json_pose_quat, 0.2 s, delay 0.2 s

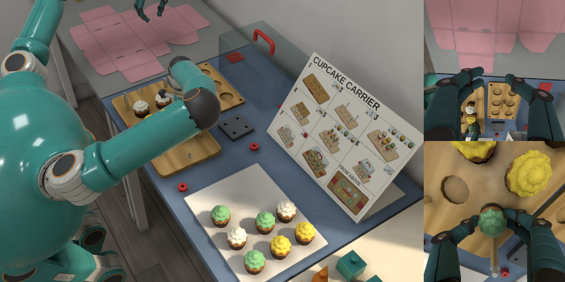R 467 -30 47, 0 1 -100, 79 61 1, 41, tips 0 -33 145, 12 24 146, -12 25 147. L 577 399 201, -1 0 -100, 100 0 -1, 37, tips 0 28 146, 12 -26 147, -12 -26 147. Base. Camera 27 -941 1044, 35 59 -73, 86 -52 -1
{"right": {"position": [0.467, -0.030, 0.047], "rotation": [0.001, -0.440, -0.898, -0.005], "gripper": 0.041, "thumb": [0.000, -0.033, 0.145], "index": [0.012, 0.024, 0.146], "middle": [-0.012, 0.025, 0.147]}, "left": {"position": [0.577, 0.399, 0.201], "rotation": [0.002, -0.707, -0.707, 0.003], "gripper": 0.037, "thumb": [0.000, 0.028, 0.146], "index": [0.012, -0.026, 0.147], "middle": [-0.012, -0.026, 0.147]}, "base": [0.000, 0.000, 0.000]}

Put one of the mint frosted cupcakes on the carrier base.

{"right": {"position": [0.467, -0.030, 0.044], "gripper": 0.045, "thumb": [0.000, -0.036, 0.145], "index": [0.012, 0.027, 0.147], "middle": [-0.012, 0.027, 0.147]}}
